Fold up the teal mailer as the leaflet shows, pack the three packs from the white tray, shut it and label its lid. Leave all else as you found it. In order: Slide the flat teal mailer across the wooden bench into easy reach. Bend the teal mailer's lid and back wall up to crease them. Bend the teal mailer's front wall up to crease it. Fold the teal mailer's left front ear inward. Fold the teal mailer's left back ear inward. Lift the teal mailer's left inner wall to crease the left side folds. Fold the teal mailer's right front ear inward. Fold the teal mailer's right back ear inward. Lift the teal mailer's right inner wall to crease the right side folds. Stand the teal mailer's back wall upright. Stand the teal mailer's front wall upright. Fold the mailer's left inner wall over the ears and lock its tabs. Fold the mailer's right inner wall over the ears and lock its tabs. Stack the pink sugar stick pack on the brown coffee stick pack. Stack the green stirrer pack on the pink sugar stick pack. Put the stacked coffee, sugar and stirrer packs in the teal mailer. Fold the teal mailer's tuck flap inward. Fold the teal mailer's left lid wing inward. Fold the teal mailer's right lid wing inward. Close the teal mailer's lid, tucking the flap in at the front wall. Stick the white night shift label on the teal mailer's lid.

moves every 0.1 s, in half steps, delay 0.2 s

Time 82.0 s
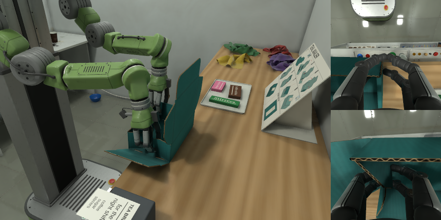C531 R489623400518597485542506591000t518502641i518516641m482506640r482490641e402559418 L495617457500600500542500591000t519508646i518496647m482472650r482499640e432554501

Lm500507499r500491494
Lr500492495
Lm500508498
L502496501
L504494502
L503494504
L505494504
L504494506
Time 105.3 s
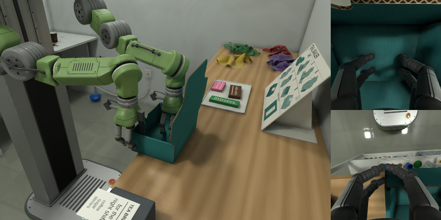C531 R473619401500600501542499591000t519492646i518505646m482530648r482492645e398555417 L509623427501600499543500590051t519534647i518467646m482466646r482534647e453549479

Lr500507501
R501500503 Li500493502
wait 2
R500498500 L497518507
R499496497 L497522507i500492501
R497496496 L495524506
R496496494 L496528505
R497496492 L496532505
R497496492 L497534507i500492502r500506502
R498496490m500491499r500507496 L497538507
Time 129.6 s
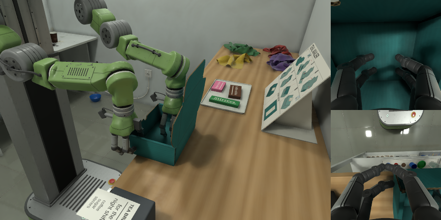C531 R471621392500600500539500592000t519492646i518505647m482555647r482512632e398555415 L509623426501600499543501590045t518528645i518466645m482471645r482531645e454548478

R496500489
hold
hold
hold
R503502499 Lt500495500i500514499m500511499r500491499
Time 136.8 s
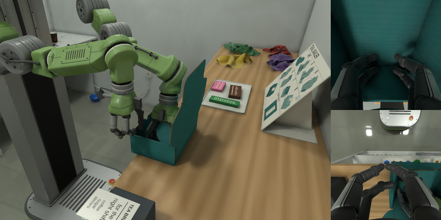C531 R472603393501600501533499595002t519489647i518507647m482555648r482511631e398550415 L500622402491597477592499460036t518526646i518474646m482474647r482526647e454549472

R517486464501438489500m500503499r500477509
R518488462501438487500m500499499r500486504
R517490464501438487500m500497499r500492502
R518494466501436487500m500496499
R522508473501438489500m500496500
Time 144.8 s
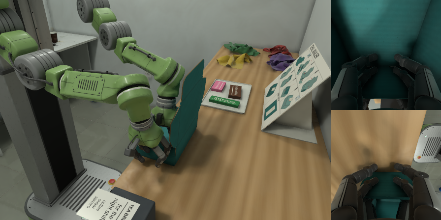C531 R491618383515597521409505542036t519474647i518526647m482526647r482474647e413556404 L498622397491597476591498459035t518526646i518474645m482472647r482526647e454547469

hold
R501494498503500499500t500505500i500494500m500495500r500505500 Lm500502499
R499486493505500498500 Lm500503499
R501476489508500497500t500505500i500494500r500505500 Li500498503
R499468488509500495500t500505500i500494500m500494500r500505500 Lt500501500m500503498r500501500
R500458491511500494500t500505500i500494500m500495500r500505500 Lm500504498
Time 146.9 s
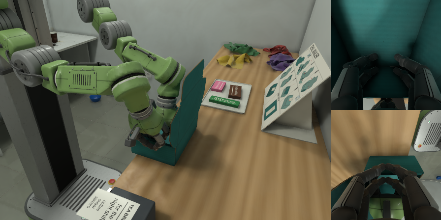C531 R494606387521591535410504543000t519494647i518506647m482505647r482493647e413553401 L498622397491597477591499459035t518526647i518474647m482474647r482526647e455547468

R500516500t500504498i500494497
R498520499
R499524497m500495498 Li500495502
R497528496r500505498 Lm500499500
R497528496
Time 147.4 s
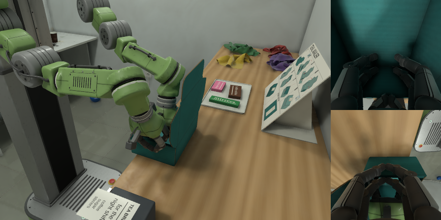C531 R494608387522591536410505543000t519494647i518506647m482504646r482493646e414554401 L498622397491597477591499459035t518526647i518475647m482474647r482526647e455547468

Rt500503498m500495499 L496520500i500494503
Ri500495497m500496499r500504498 Li500493503
hold
Ri500495498 Li500492503
R495518496t500500499i500499499m500500501r500500499 L497518501
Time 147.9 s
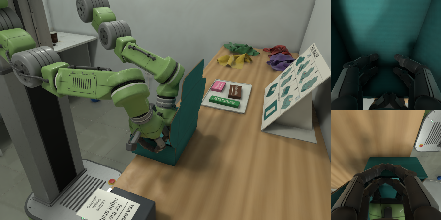C531 R494609387523590536410506542000t519493646i518506646m482505645r482493645e414554401 L498622397491597476591498459034t518526647i518476646m482474647r482526647e454547469

R495502496t500486501i500513501m500514503r500486502 L496514505i500491503m500498500
R495486496t500472501i500529501m500530503r500472502 L496512505
R495466491t500470500i500532500m500535502r500469501 Li500491503
R484452486495500502500m500532500r500476500 L493512506
R472442480492500503500i500511499m500514499r500489499 Li500492503
R464442474489500506500m500504499 L499512513m500501500
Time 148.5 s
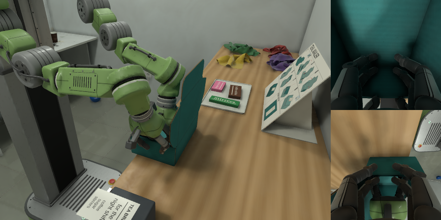C531 R494604385521591535410505543051t519465647i518532647m482532648r482467647e413552401 L498622397491597476591499459036t518526647i518474646m482473647r482525647e454548469

R462442469488500507500t500501500m500498500r500500499 L508512526498502499500i500491503
R463456471489510508500t500501500r500501500 L522512543500506500500r500501500
R465478479493530510500m500498500 L535514558500508500500
R467496485496546514500 L542514566500510500500
R469502486498552514500t500501500i500499500m500499500r500501500e479504512 L545514574500510500500
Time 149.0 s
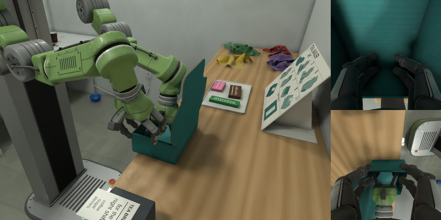C531 R485592378518595526411505545061t519461647i518539647m482540647r482461646e410549402 L500621401491597476591498458038t518526647i518472647m482473646r482525647e454548472

R468502483498552514500m500499500e481506509 L545514574500510500500i500496501
R468502483497552512500 L538514564500510500500
R467500485497552512500 L532514555500508500500i500498501
R467500485497552512500 L525514545498506499500t500500499
R468500483499550513500 L516510532498506499500i500499501
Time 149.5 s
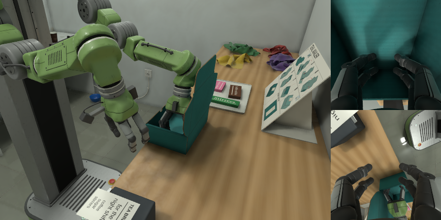C531 R476592373517598514444498582060t519462647i518538647m482539647r482462646e402549405 L512621417488597477586499450039t518526647i518470647m482474646r482526647e460549479

R467502485499550513500 L506502520i500500501
R469502486496552514500 L500492513i500500501
R468500483496552514500 L499478511t500500501i500500501
R466500484497552512500 L500458513i500502500
R464500483497552512500 L498446519i500503499
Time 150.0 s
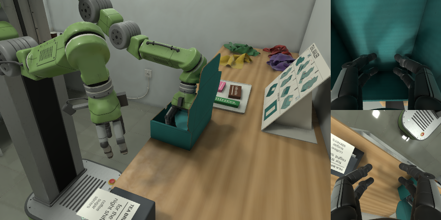C531 R468592368512599506483496598060t519462647i518538647m482538647r482462646e399548407 L515621423487597477585499447039t518526646i518471648m482474646r482526647e461549481

R466500484497552512500 L500436524
R467500485499550513500 L502426529
R475500486498540510500 L504418535
L504416539502500501500
R496500500 L503434532
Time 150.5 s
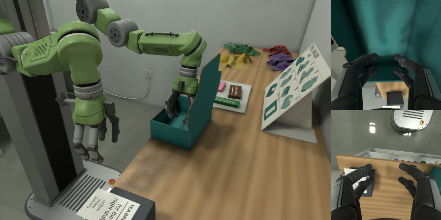C531 R459592363502600501530499595060t519462647i518538647m482538647r482462646e397545407 L516606428488596477585498447036t518526647i518473647m482474646r482526647e458548485

R496500503500500500500 L500466518
hold
L499498502
hold
hold
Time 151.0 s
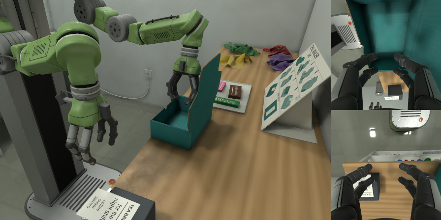C531 R458592362500600500539500592060t519462647i518538647m482538647r482462646e397544407 L516594434488597477585498447036t518526647i518474647m482474646r482526647e458544487

R499498502
R498498504
hold
R496498503
hold
hold
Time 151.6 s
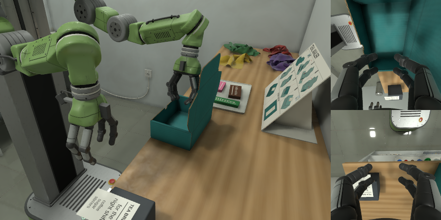C531 R458592363500600500538500592060t519462647i518538647m482538647r482462646e397544408 L516593434488597477585498447036t518526647i518474647m482474646r482526647e458544487

L501496522502488501500t500503500i500498500m500498500r500502500
L504492548504476502500t500508500i500492500m500492500r500508500
L508490572505466503500t500513500i500487500m500487500r500513500
L509488588505458503500t500512500i500488500m500487500r500513500
L510488602507450503500
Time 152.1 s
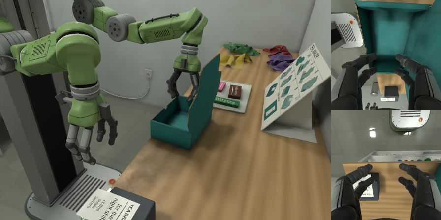C531 R458592362500600500538500592060t519462647i518538647m482538647r482462646e397544408 L517593440490597478590500457045t518531647i518470647m482470647r482530647e457544489

L511486609510446502500m500496500r500504500
L514484612512444503500
L514484612511444505500
L513484614511444505500e494494532
L513484614509444504500e495498531
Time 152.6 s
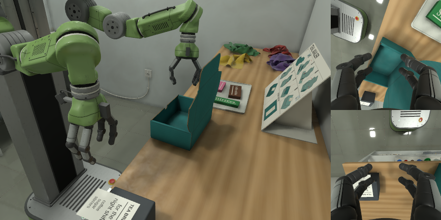C531 R458592363500600500538500592060t519462647i518538647m482538647r482462646e397544408 L521589467497598482600504504065t518541647i518460647m482459647r482541647e451544500

L516484613510444502500e502494529
Re500500500 L516486613512444503500e503486526
L514486612511444505500
L514484612511444505500
L514484612512444503500
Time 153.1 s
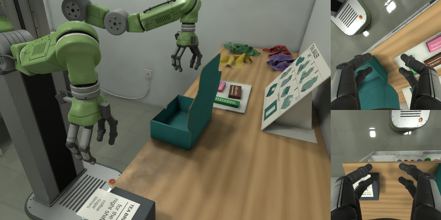C531 R458592363500600500538500592060t519462647i518538647m482538647r482462646e397544408 L525585497501599489585505553065t518541647i518460647m482459647r482541647e450542508

L514484612512444503500
L514484612510444502500
L513484605510448502500
L506488567506466501500
hold
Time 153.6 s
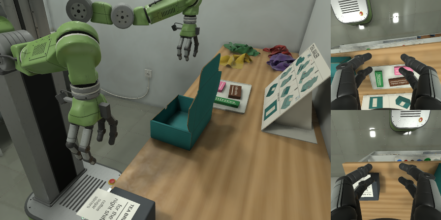C531 R458592363500600500538500592060t519462647i518538647m482538647r482462646e397544408 L529581527500600498548502588065t518541647i518460647m482459647r482541647e454537516

L497498501
hold
hold
hold
L498500499
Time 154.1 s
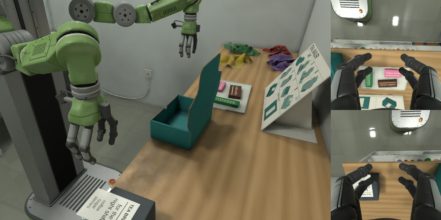C531 R458592363500600500538500592060t519462647i518538647m482538647r482462646e397544408 L530580533500600500539500592065t518541647i518460647m482459647r482541647e456535519

L499500497
hold
hold
hold
B502503499
B508512495
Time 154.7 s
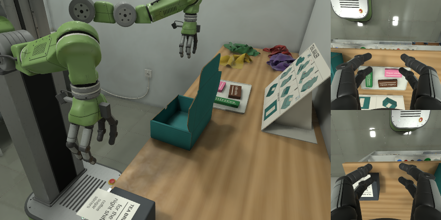C531 R458592363500600500538500592060t519462647i518538647m482538647r482462646e397544408 L530581533500600500539500592065t518541647i518460647m482459647r482541647e456535519

B517525489
B525537484
B531544481
B534548480
L504502502 B533547480
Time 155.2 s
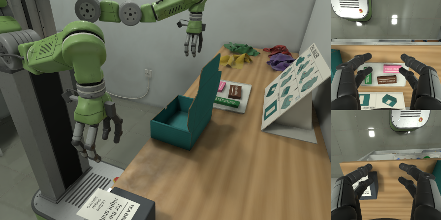C531 R462592366501600500541500591060t519462647i518538647m482538647r482462646e404544413 L539579533501600500541499591065t518541647i518460647m482459647r482541647e466535522

B529542482
B523533486
B515521491
hold
hold
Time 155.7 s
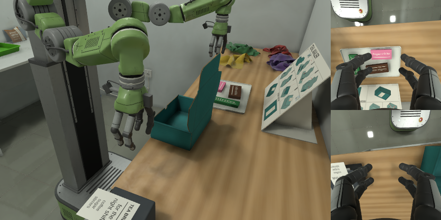C531 R481592376499600500547501588060t519462647i518538647m482538647r482462646e423544426 L569582539500600500547501588065t518541647i518460647m482459647r482541647e493535531

hold
hold
hold
hold
hold
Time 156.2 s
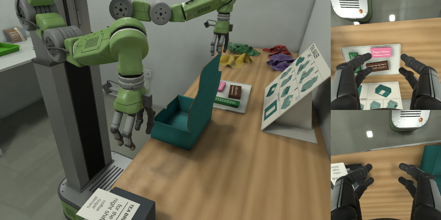C531 R480592376500600500548500588060t519462647i518538647m482538647r482462646e425544427 L569580537501600500548500588065t518541647i518460647m482459647r482541647e495535531

hold
hold
hold
L496502498i500499500
L502524490500498500500t500506500i500493500m500494500r500506500
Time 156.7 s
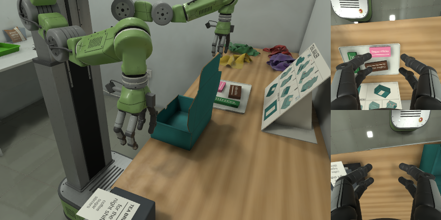C531 R482592376500600500547500588060t519462647i518538647m482538647r482462646e425544427 L571581538500600500548500588065t518541647i518460647m482459647r482541647e495535532

L506548478500496500500t500512500i500488500m500488500r500512500
L507566470500494500500t500516500i500484500m500484500r500516500
L508572468t500518500i500482500m500482500r500518500
L506564472501496498500t500516500i500482500m500482500r500518500
L504550478501496498500t500512499i500487499r500513499
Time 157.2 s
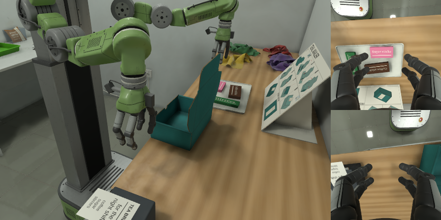C531 R482592376500600500548500588060t519462647i518538647m482538647r482462646e425544427 L572592533499600500545500589092t518555647i518446647m482447647r482554647e496541530

L501528487t500508499m500493499
hold
L498498499t500501500m500499500r500501500
Lt500499500
hold
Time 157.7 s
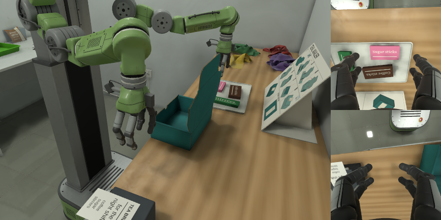C531 R482592376500600500548500588060t519462647i518538647m482538647r482462646e425544427 L573601529500600500543500590124t518571646i518431647m482431646r482569646e496544528

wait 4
L499498502
hold
hold
hold
L497528496500498500500
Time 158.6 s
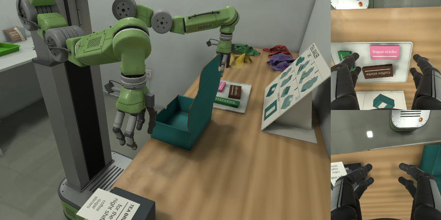C531 R482592376500600500548500588060t519462647i518538647m482538647r482462646e425544427 L573601530500600500543500590122t518570646i518431647m482431647r482569647e496544529

L496556494
L496568494498498499500
L497562496498498499500
L498554499
L498544499
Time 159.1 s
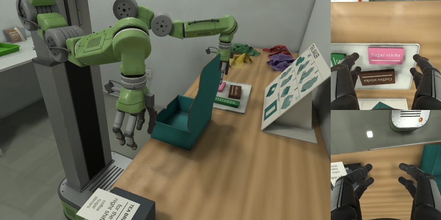C531 R482592376500600500548500588060t519462647i518538647m482538647r482462646e425544427 L573612528500600500542500591122t518570646i518431647m482431647r482569647e496547528

L496536498
L496526498
L498512499
L497504501
hold
